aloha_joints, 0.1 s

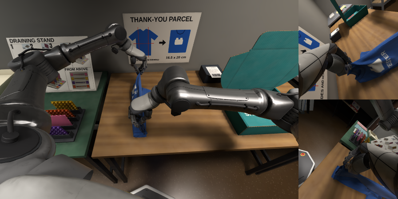R joints 75 24 -72 122 82 -56 -5, 375 169 912, -2 4 -100, -42 90 4, 0, tips 19 53 130, 29 61 136, 5 59 135, -11 55 131. L joints 53 65 -43 96 97 -68 -29, 672 317 925, -2 4 -100, -43 90 5, 0, tips 19 -50 131, 25 -64 137, 6 -60 135, -11 -54 131. Torso joints 670. Base. Head 22 48. Camera 129 32 1366, 62 25 -75, 37 -93 0
[0.934, 1.134, -0.747, 1.667, 1.697, -1.195, -0.511, 0.00, 0.019, -0.050, 0.131, 0.025, -0.064, 0.137, 0.006, -0.060, 0.135, -0.011, -0.054, 0.131, 1.309, 0.412, -1.258, 2.135, 1.429, -0.981, -0.082, 0.00, 0.019, 0.053, 0.130, 0.029, 0.061, 0.136, 0.005, 0.059, 0.135, -0.011, 0.055, 0.131, 0.670, 0.000, 0.000, 0.000, 0.384, 0.838]

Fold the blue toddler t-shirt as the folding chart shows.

[0.960, 1.091, -0.778, 1.650, 1.655, -1.205, -0.480, 0.00, 0.022, -0.081, 0.113, 0.021, -0.037, 0.124, 0.006, -0.048, 0.129, -0.011, -0.054, 0.131, 1.277, 0.449, -1.253, 2.148, 1.439, -0.961, -0.125, 0.00, 0.022, 0.081, 0.113, 0.021, 0.038, 0.125, 0.006, 0.048, 0.129, -0.011, 0.055, 0.131, 0.670, 0.000, 0.000, 0.000, 0.383, 0.838]
